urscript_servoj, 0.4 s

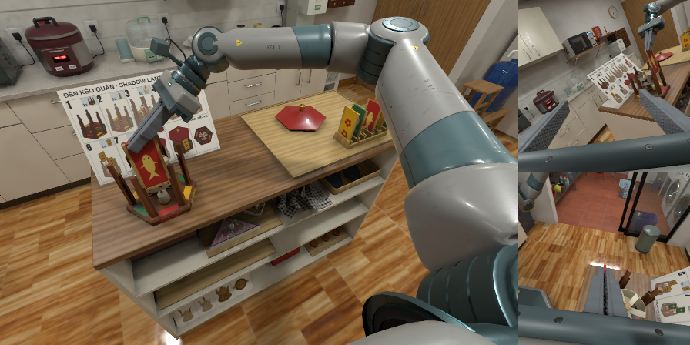R joints 101 37 -98 98 -46 46 -48, 613 13 263, -4 79 -61, 100 5 0, 3. L joints -3 40 54 118 -69 78 -53, 464 475 292, 75 -66 -7, -64 -70 -31, 128. Torso joints 725. Base. Head -28 45. Camera 127 -36 583, 63 -33 -70, -46 -89 0
servoj([1.7542, 0.6424, -1.7020, 1.7143, -0.8012, 0.8002, -0.8337]) # right
rq_move(249) # right
servoj([-0.0595, 0.7009, 0.9477, 2.0678, -1.2045, 1.3596, -0.9202]) # left
rq_move(0) # left
set_torso([0.725])
set_base([0.000, 0.000, 0.0000])
set_head([-0.4803, 0.7781])

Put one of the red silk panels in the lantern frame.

servoj([1.6511, 0.6411, -1.7533, 1.7221, -0.8489, 0.7126, -0.9061]) # right
rq_move(255) # right
servoj([-0.0584, 0.7031, 0.9476, 2.0683, -1.2044, 1.3588, -0.9176]) # left
set_torso([0.724])
set_base([0.000, 0.000, 0.0002])
